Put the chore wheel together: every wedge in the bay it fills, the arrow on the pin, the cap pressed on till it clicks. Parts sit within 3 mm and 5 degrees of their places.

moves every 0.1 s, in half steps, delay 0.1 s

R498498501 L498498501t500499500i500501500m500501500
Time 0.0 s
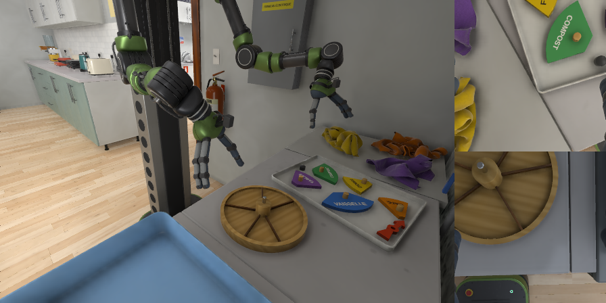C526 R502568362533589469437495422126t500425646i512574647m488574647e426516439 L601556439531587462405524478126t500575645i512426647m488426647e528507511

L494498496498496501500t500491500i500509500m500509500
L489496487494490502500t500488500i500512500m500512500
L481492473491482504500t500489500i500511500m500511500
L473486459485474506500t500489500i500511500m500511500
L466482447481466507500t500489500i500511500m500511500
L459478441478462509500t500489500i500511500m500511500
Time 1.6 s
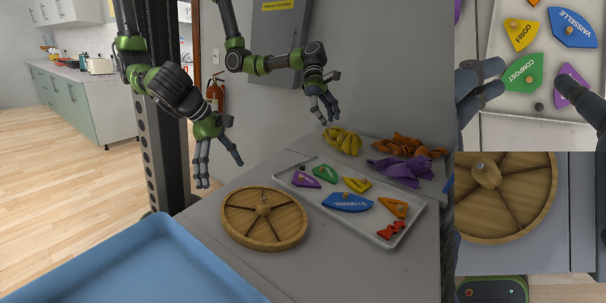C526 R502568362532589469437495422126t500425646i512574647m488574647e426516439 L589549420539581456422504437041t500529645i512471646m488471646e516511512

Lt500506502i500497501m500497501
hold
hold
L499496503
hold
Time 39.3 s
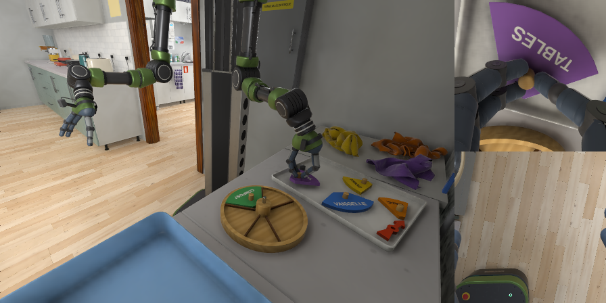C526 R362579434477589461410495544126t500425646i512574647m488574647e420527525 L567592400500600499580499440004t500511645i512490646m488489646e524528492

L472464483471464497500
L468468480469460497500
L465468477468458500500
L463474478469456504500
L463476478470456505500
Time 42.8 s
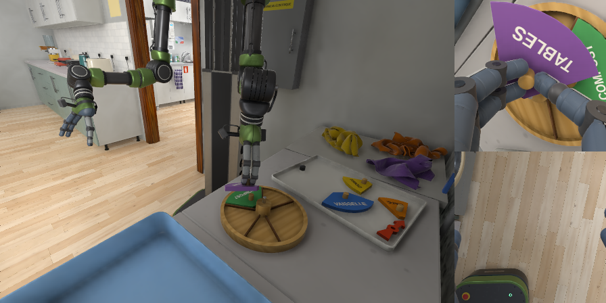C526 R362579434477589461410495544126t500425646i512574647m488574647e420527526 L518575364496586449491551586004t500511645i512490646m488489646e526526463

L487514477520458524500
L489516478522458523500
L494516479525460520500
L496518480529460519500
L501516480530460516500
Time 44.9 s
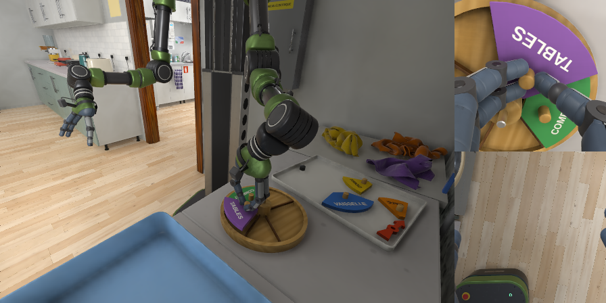C526 R362579434477589461410495544126t500425646i512574647m488574647e420527526 L517586355493600497426497567004t500511645i512490646m488490646e530512429

L498518507
L500516504
L503510503
hold
L506502504
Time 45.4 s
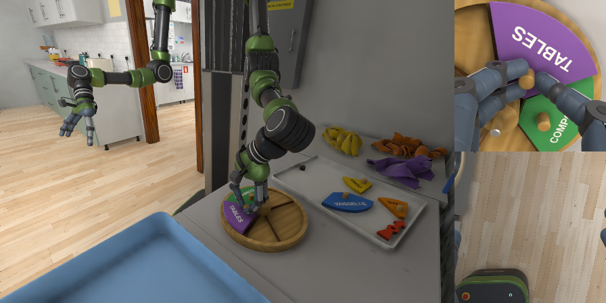C526 R362579434477589461410495544126t500425646i512574647m488574647e420527526 L517590355494600495424499565004t500511645i512490646m488490646e530513431

L503502503
L501504504501500497500
L499504503502500495500
L496506501502500493500
L496506501502500493500
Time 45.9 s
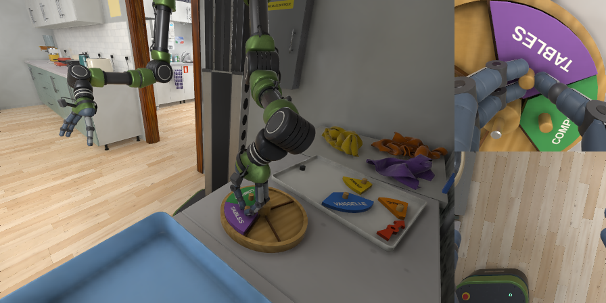C526 R362579434477589461410495544126t500425646i512574647m488574647e420527526 L518590355495600495424499565004t500511645i512490646m488490646e530512430

hold
L499500503501500497500
hold
hold
hold
Lt500497499i500503499m500502499
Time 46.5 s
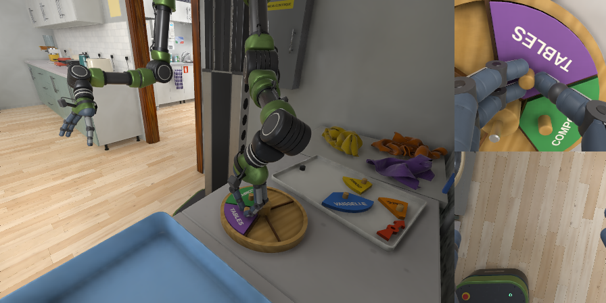C526 R362579434477589461410495544126t500425646i512574647m488574647e420527526 L518591355498600496424501565004t500511645i512490646m488490646e529512429

L501496502t500501500i500501500m500501500
Lt500502500i500498500m500498500
L501494502t500503500i500497500m500497500
L501484502t500503500i500496500m500496500
L501470504497500499500t500508500i500491500m500491500
L509456505488502498500t500514500i500485500m500486500
L517448510480506497500
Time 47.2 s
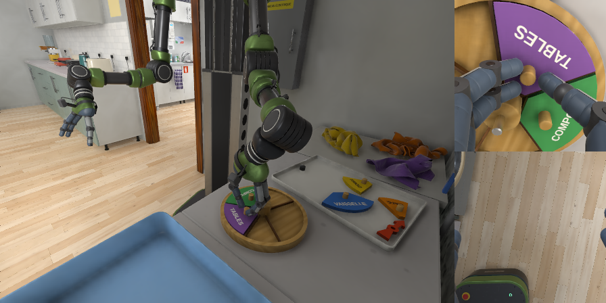C526 R362579434477589461410495544126t500425646i512574647m488574647e420527526 L518589355498600496424501565018t500518645i512483646m488483646e529512430

L532446515468508495500t500508500
L541448522461512494500m500496500
L552454529456514492500
L558460533455516490500t500501500
L569468537455518485500
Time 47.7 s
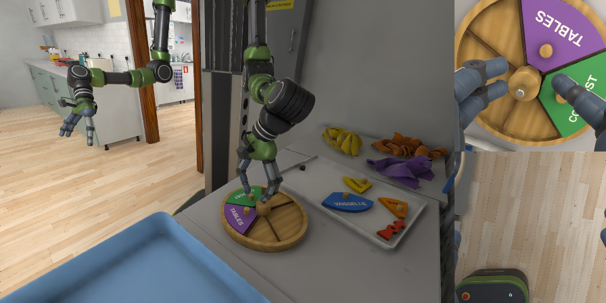C526 R362579434477589461410495544126t500425646i512574647m488574647e420527526 L524580357500597476428517567039t500528645i512472646m488473646e530520445

L576474541457520483500
L586484543461522477500
L595490549466524473500
L606498550472524466500
L614504554481524462500
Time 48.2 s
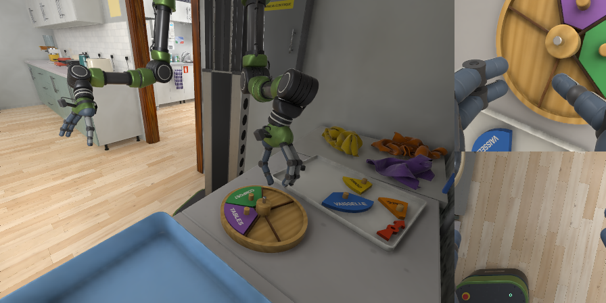C526 R362579434477589461410495544126t500425646i512574647m488574647e420527526 L539575364506586449441544568040t500529645i512472646m488472646e530527465

L621508555490524459500
L625512554500524457500
L625514554508524456500
L626516553515524457500
L624516552521524460500
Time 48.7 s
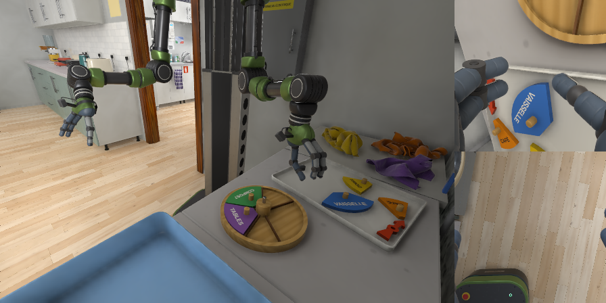C526 R362579434477589461410495544126t500425646i512574647m488574647e420527526 L565577376520579442471561573040t500529645i512472646m488472646e530528476

L624516552526524462500
L623516550530524467500
L621516549535524473500
L620516547539524478500
L618516548541524484500
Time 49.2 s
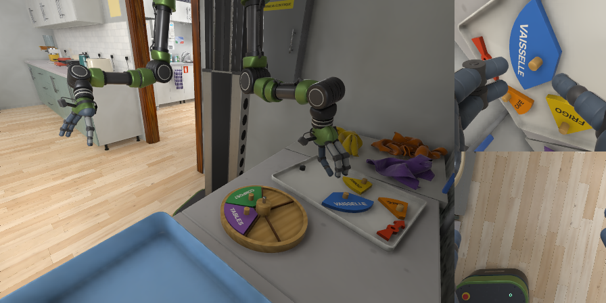C526 R362579434477589461410495544126t500425646i512574647m488574647e420527525 L589580386529583452498550586040t500529645i512472646m488472646e532528474

L618514548541526488500
L615514547541526495500
L608512543538524498500
L595510540532522500500
L578508534526518500500
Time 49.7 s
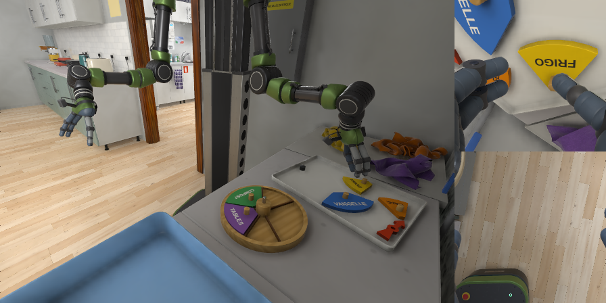C526 R362579434477589461410495544126t500425646i512574647m488574647e420527525 L611584395526592471516526595040t500529645i512472646m488472646e541526465

L560506526520516501500
L539504517513510501500
L522500511
hold
hold
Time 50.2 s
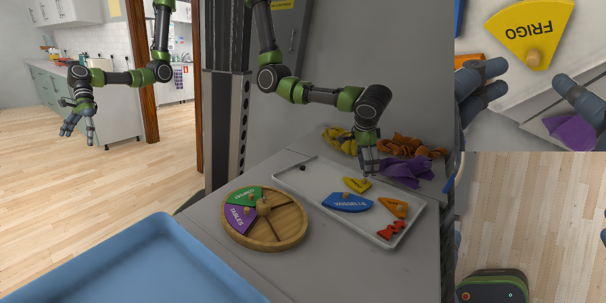C526 R362579434477589461410495544126t500425646i512574647m488574647e420527526 L621585399523595479524515596040t500529645i512472646m488472646e547523459

hold
hold
L502508499511500511500t500496500i500505500m500504500
L505516496520500522500
L509526494528500532500t500496500
L509530494531500535500t500496500i500505500m500504500
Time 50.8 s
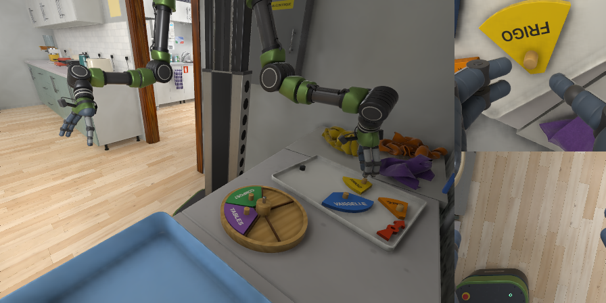C526 R362579434477589461410495544126t500425646i512574647m488574647e420527525 L621587399517597485523511597033t500526645i512476646m488475646e550522457

L507532495527500530500t500496500i500504500m500504500
L504530499520500522500t500496500i500504500
L501524502t500496500i500504500m500504500
L500516504t500496500i500504500m500504500
L499508503t500496500i500504500
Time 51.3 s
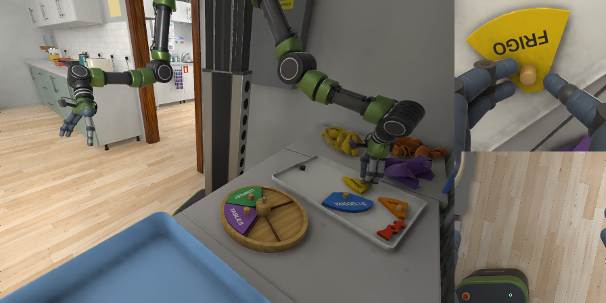C526 R363579434477589461410495544126t500425646i512574647m488574647e420527525 L622593399500600500522500597022t500520645i512481646m488480646e563512444

Lt500496500i500504500m500504500
Lt500496500i500504500m500504500
Lt500496500i500505500
L499498503t500496500i500505500m500504500
Lt500496500m500504500
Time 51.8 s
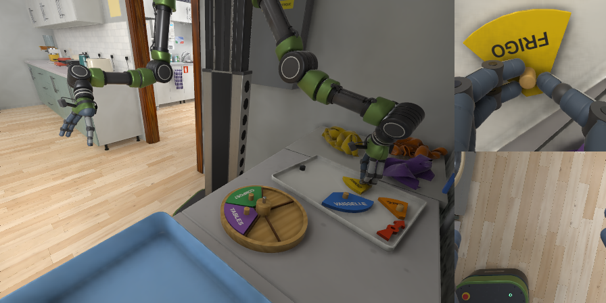C526 R362579434477589461410495544126t500425646i512574647m488574647e420527526 L622594399500600500522500597012t500515645i512487646m488485646e563511443

Lt500499500i500501500
Li500501499m500499500
Lt500496498i500504498m500501499
Lt500494498i500505498m500503499
hold
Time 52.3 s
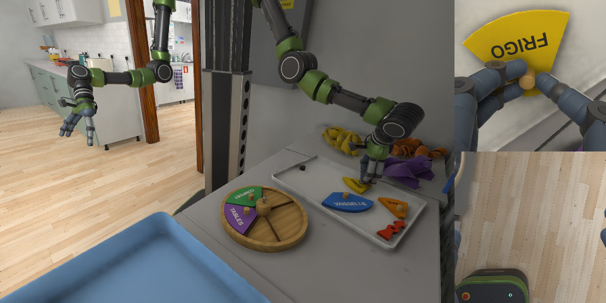C526 R362579434477589461410495544126t500425646i512574647m488574647e420527526 L622594399500600500522500597007t500512645i512489646m488488646e563512443

hold
L499482503i500504499m500504499
L496468501499502498500
L487460501493510492500
L478460498486518486500
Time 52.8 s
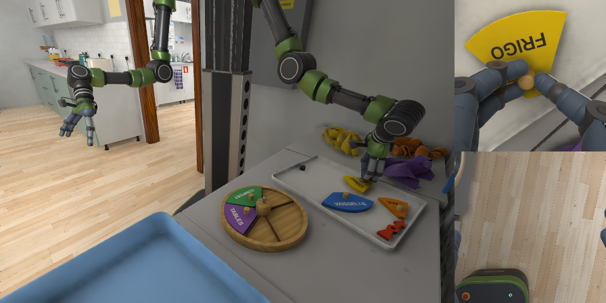C526 R363579434477589461410495544126t500425646i512574647m488574647e420527526 L622592399500600500523500597005t500511645i512490646m488488646e563512443

L464464497481526480500
L457466494477530475500t500494498i500505498m500504498
L450470494476534473500t500494497i500506498m500505498
L450472492477538470500t500493497
L447476491480540471500
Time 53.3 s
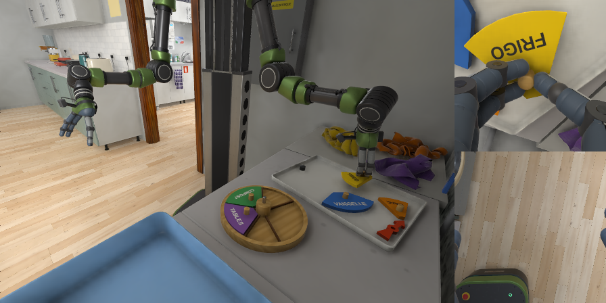C526 R362579434477589461410495544126t500425646i512574647m488574647e420527526 L616586397512598487538507592005t500511645i512490646m488488646e549522455

L444478490482540471500t500494498m500506498
L444480488483542472500
L441484487485542474500
L440486485488544475500
L438488484492546473500
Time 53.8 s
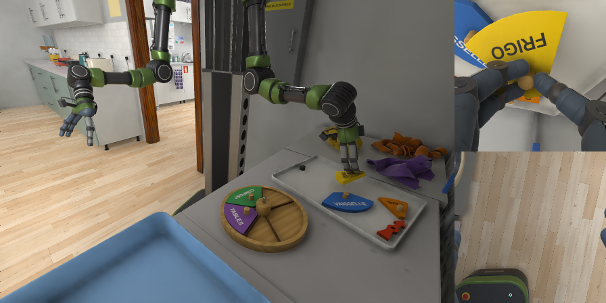C526 R362579434477589461410495544126t500425646i512574647m488574647e420527525 L605581393526592469566507575004t500511645i512491646m488489646e535527470

L437488482494546474500
L435488483497546475500
L434490481500548478500t500496499i500503499m500503499
L434490481501548480500
L434492479503548481500
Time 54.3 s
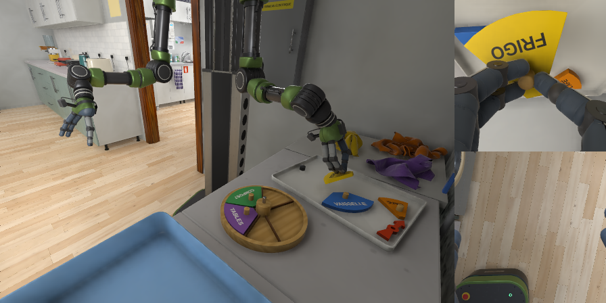C526 R362579434477589461410495544126t500425646i512574647m488574647e420527525 L592579389529586458586496550005t500511645i512490646m488488646e528528482

L434492479505548481500t500496498
L434494479506550483500
L434494479508550482500
L434494479509550484500
L434494479509548484500
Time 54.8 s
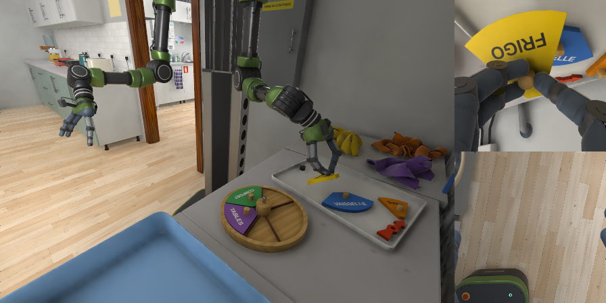C526 R362579434477589461410495544126t500425646i512574647m488574647e420527525 L579578384525585453597482519005t500511645i512490646m488488646e525528490

L435494478511548485500
L435496478514548486500
L435496478516548487500
L435498478517548489500
L438498479520548490500
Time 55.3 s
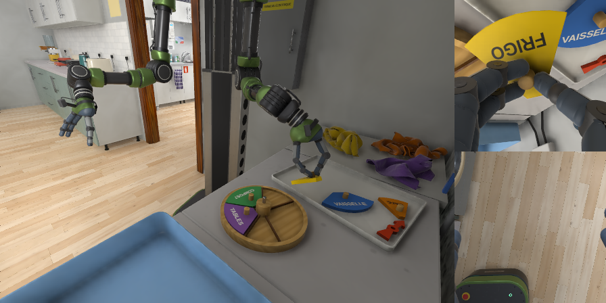C526 R362579434477589461410495544126t500425646i512574647m488574647e420527525 L566577379518587454595472485005t500511645i512490646m488488646e526528493

L440500479522546491500
L442500478527544492500
L444502479529542493500
L444506479530542495500
L447508480533542496500
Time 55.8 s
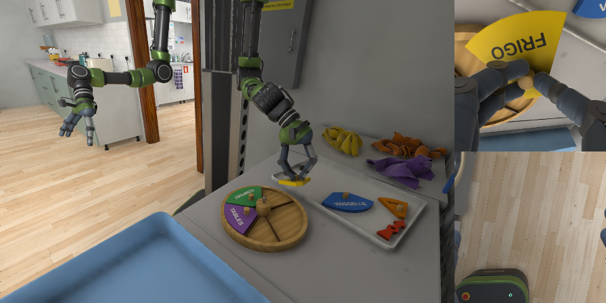C526 R362579434477589461410495544126t500425646i512574647m488574647e420527525 L554578375511593465584472453005t500511645i512490646m488488646e527528490

L449510479533540498500
L451510481536538499500
L452512482537536500500i500504498m500504498
L454514482539534502500
L459514484538530502500
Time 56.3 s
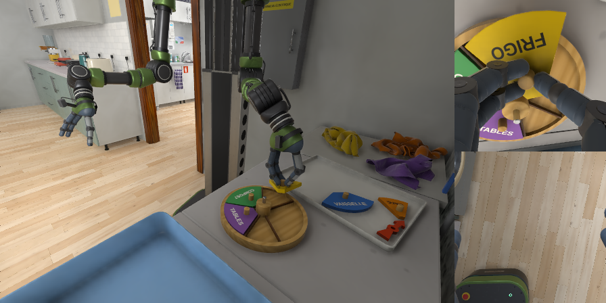C526 R362579434477589461410495544126t500425646i512574647m488574647e420527526 L544580371506599486568486428005t500511645i512490646m488489646e527528480

L467516487534526504500
L476520492525520503500
L485524495516512502500
L491520499509506501500
L497512499
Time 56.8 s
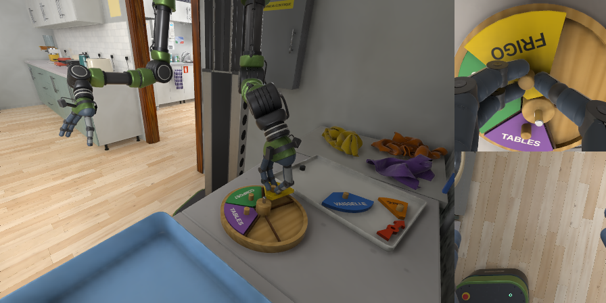C526 R362579434477589461410495544126t500425646i512574647m488574647e420527526 L538585369504600505556502417005t500511645i512490646m488489646e527527468

hold
L501502502
hold
hold
L500510500509506496500
L499520498517510493500
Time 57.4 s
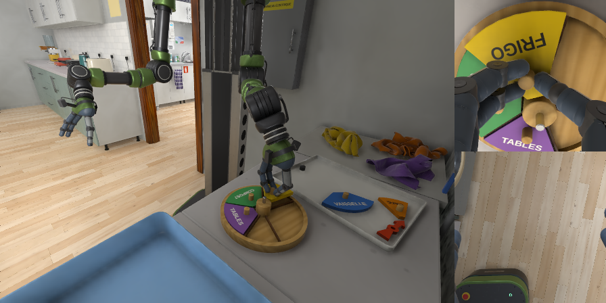C526 R362579434477589461410495544126t500425646i512574647m488574647e420527526 L538586369504600506555503417005t500511645i512490646m488489646e527527467

L499522496517510493500
L499518498
L497510499
L497506499
L497502499
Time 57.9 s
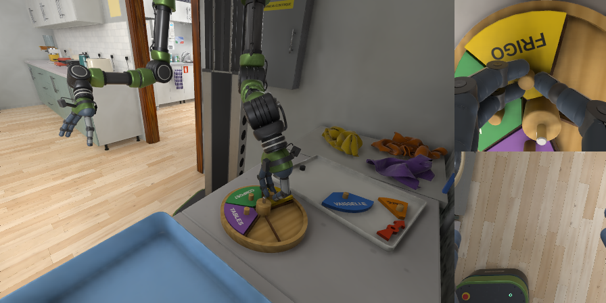C526 R362579434477589461410495544126t500425646i512574647m488574647e420527526 L538590369507599514552508415005t500511645i512490646m488489646e527526462

L498502501
L501504502497500503500
L501504504493500505500
L502506506492500507500
L502504506491500506500
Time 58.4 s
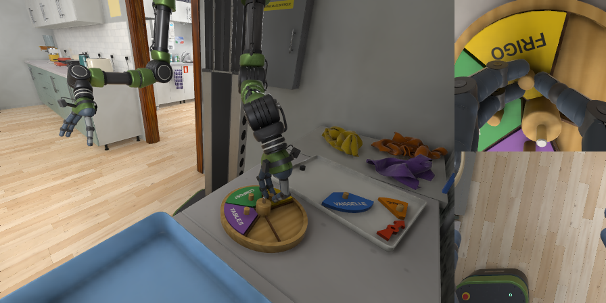C526 R362579434477589461410495544126t500425646i512574647m488574647e420527526 L537591368506599512551507415005t500511645i512490646m488489646e527526463

L501502504493500505500
hold
hold
hold
L501498502t500497499i500502499m500503499
Lt500499500i500501500m500501500
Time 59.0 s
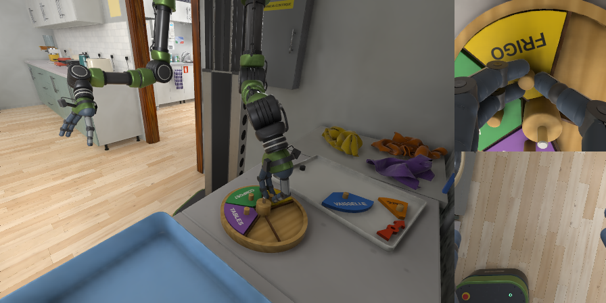C526 R362579434477589461410495544126t500425646i512574647m488574647e420527526 L537591368503600508551506414005t500511645i512490646m488488646e527527465

Lt500501500i500499500m500499500
L501494502t500502500i500498500m500498500
L501484502t500504500i500497500m500497500
L503470501498500501500t500504500i500496500m500496500
L508458503489498500500t500512500i500486500m500487500
L517452504478496498500t500514500i500485500m500487500
L526454507466494496500
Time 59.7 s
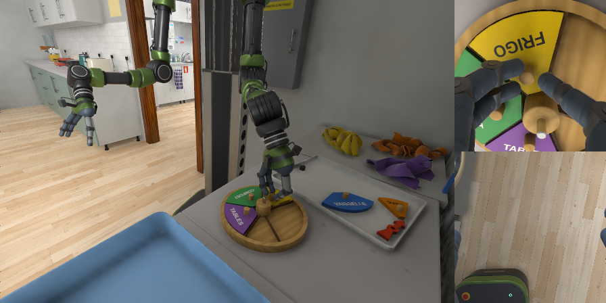C526 R362579434477589461410495544126t500425646i512574647m488574647e420527526 L538588368503600507551505414017t500518645i512484646m488483646e527527466

L533460508457492494500
L540468508452490493500
L546474508450488494500
L552480505450486494500
L557484503450486494500
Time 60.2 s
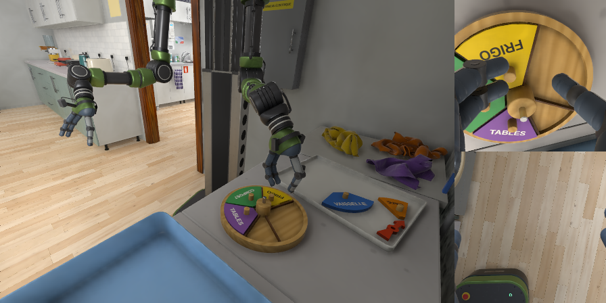C526 R362579435477589461410495544126t500425646i512574647m488574647e420527526 L544581369507598481556480420039t500529645i512472646m488473646e527528480

L567488501450484494500
L576488502451480496500
L595492501455476496500
L611492499460472497500
L627496495471468498500
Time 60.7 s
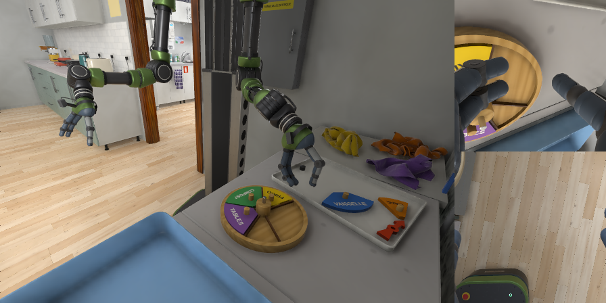C526 R362579434477589461410495544126t500425646i512574647m488574647e420527525 L558578368515586451564454438040t500529645i512472646m488473646e526528491

L639500492482466498500
L645504490494468500500
L649508490503470501500
L650514492512474504500
L648516493520476507500
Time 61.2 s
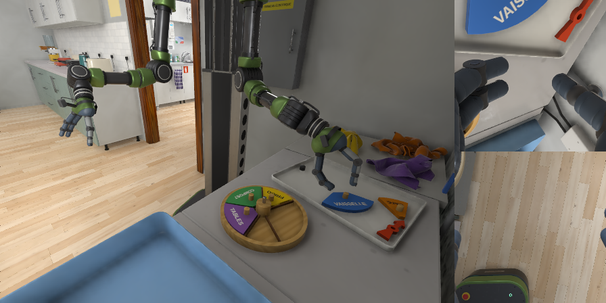C526 R362579434477589461410495544126t500425646i512574647m488574647e420527525 L584578367526580446574447458040t500529645i512472646m488473646e527528484

L648520493528480510500
L643520493531482513500
L633520494533484517500
L619518496528488517500
L596514498524490516500
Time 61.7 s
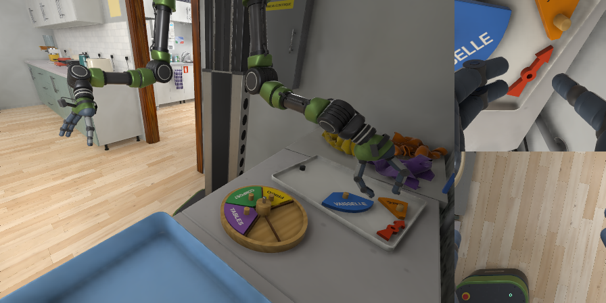C526 R362579434477589461410495544126t500425646i512574647m488574647e420527526 L613583365526589464583460462040t500529645i512472646m488473646e539526465

L573510499518492512500
L546504501512494508500
L524500501
hold
hold
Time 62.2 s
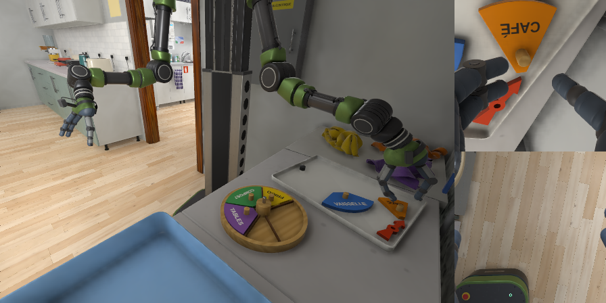C526 R363579434477589461410495544126t500425646i512574647m488574647e420527526 L627585365520595476588471462040t500529645i512472646m488473646e550521453

hold
hold
hold
L503506501513500510500t500496500i500505500m500504500
L506516498523500519500
L509524494533500528500t500496500
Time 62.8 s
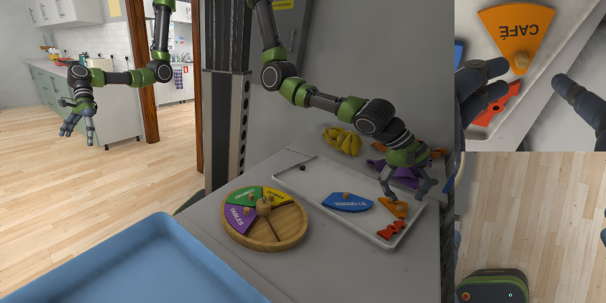C526 R362579434477589461410495544126t500425646i512574647m488574647e420527526 L628586365518596479589475461036t500527645i512474646m488474646e550520453

L508530493535500529500t500496500i500505500m500504500
L505532496529500525500t500496500i500505500
L502530499523500519500t500496500m500504500
L499524503t500496500i500505500
L499516503t500496500i500505500m500503500
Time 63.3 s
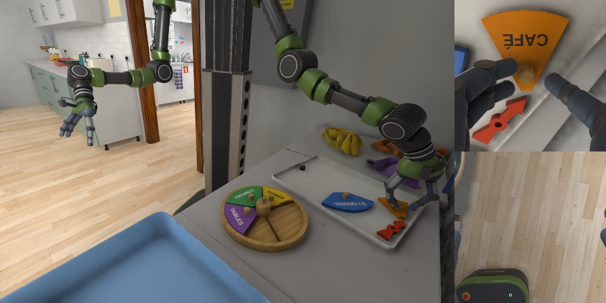C526 R363579434477589461410495544126t500425646i512574647m488574647e420527526 L629593364501600498591498459024t500521645i512481646m488479646e561510439

Lt500496500m500503500
Lt500496501i500505500m500503501
Lt500496500i500505500m500503500
Lt500496500i500505500m500504500
Lt500495500m500505500
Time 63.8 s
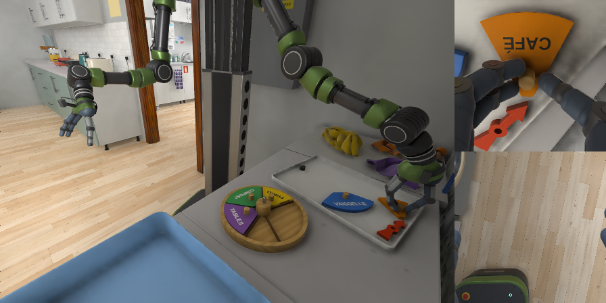C526 R362579434477589461410495544126t500425646i512574647m488574647e420527526 L629594364500600500591500459013t500515645i512488647m488483646e563507436

hold
Lm500504500
Lt500499499m500501499
Lt500496498i500504499m500503499
Lt500492497i500506498m500505498
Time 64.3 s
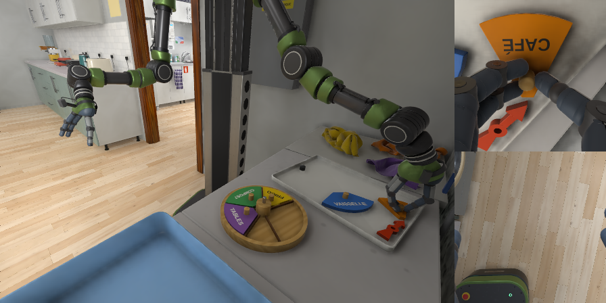C526 R362579434477589461410495544126t500425646i512574647m488574647e420527526 L629594364500600500591500459007t500512646i512490647m488487647e563508436

Lt500492497i500507498m500506498
Li500506498m500507498
Lt500493497
Lm500508497
L499496503
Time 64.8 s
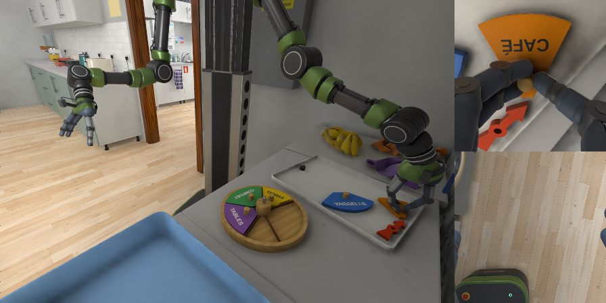C526 R362579434477589461410495544126t500425646i512574647m488574647e420527526 L629594364500600500591500459003t500510645i512493646m488487646e563508436

hold
hold
hold
L498480505
L497466503
L488454503492490497500
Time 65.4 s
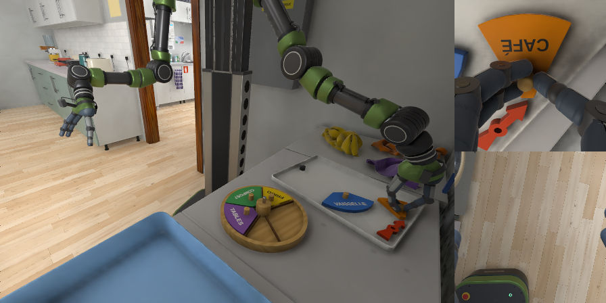C526 R362579434477589461410495544126t500425646i512574647m488574647e420527526 L629594364500600500591500459003t500510645i512493646m488487646e563508436

L477450501486480491500
L462452498478470487500
L455454496473464487500
L451460496471460488500
L451466496470458490500
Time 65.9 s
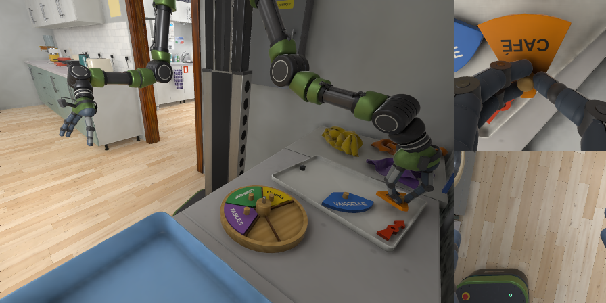C526 R362579434477589461410495544126t500425646i512574647m488574647e420527526 L624585364506599491595491471003t500510645i512493646m488487646e555515443

L448474495471456492500
L450480494470456495500
L448484493471456498500
L448486495470456501500
L447488495472456505500
